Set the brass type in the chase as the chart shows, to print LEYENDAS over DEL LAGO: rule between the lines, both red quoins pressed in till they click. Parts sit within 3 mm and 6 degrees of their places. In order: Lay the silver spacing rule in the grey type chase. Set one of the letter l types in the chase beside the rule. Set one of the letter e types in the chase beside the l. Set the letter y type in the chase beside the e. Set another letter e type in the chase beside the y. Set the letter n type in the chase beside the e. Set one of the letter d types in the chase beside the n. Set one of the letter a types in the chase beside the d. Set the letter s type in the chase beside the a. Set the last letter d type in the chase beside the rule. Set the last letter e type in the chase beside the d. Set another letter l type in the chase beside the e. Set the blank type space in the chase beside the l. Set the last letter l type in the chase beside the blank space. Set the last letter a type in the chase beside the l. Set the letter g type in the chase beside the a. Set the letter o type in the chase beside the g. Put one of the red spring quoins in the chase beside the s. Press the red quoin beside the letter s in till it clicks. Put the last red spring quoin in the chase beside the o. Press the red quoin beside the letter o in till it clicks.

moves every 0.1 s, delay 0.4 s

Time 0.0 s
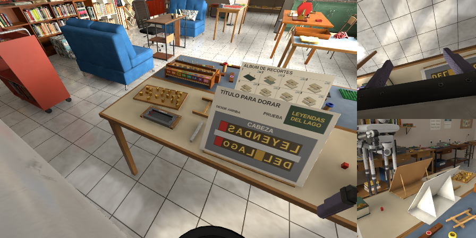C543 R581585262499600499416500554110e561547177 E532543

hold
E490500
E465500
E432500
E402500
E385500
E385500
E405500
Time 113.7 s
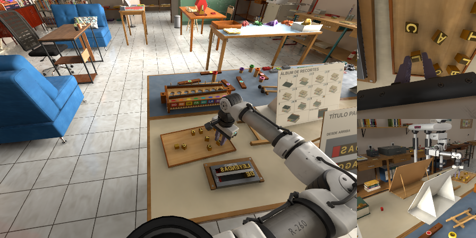C543 R549644361500600501442499581024e581582277 E492543

hold
R500495500
R500485500
R501479499500499500500
R502479497500498500500
R503483493500492500500e502488494
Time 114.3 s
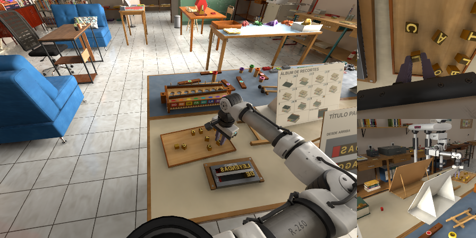C543 R549644360500600501442499581020e581582277 E492543

R504489487499482500500e504490488
R506493483500473499500e505495484
R507496481500467500500e506500480
R507497481499465500500e505500482
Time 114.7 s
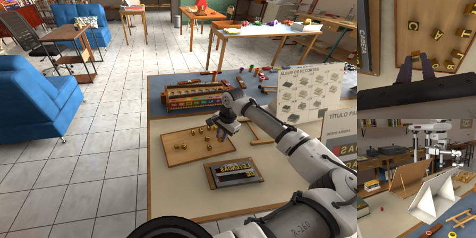C543 R550637360500600501441499580020e581579276 E492543

R506499481499464500500e505502481
R506499481500463500500e504502482
R507499481500462500500e504501480
R507499481500463499500e503501482
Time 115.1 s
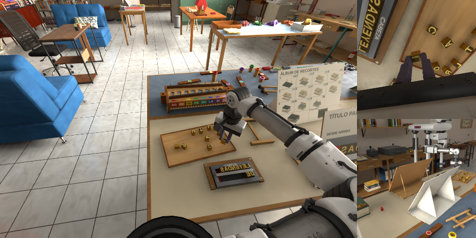C543 R552633353500600501416500554020e583576269 E492543

R507500481500463499500e503502480
R507500482499463500500e503500480
R507500481499463500500e502502481
R507500481500463500500e501501481
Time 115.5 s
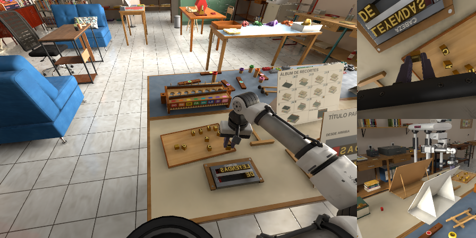C543 R554633345499600501400499502020e585577261 E492543

R506500481500463500500e501502480
R507499481500463499500e501502480
R507500481500462499500e500502480
R507501481500463500500e501500480
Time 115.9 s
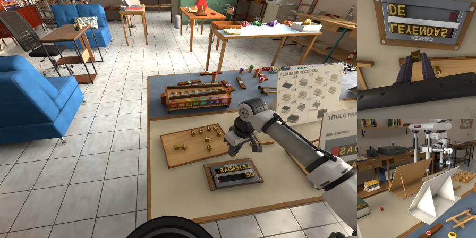C543 R557634337499600500414500450020e586579253 E492543

R506501482499464500500
R506500483500466500500
R506501484500471500500
R505502485500478500500
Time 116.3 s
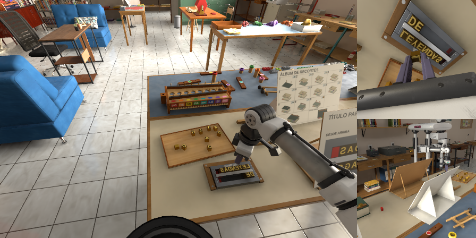C543 R560634329500600500453500412020e586579243 E492543

R504504486500486499500
R504506490500493499500
R502510495
R500509499
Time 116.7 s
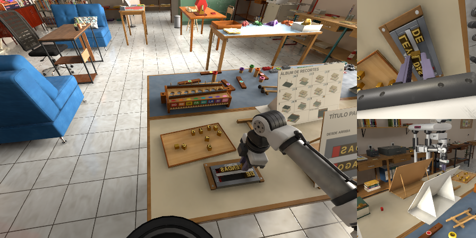C543 R562633322499600500496500400020e586580235 E492543

R500505501
hold
R500500500
hold
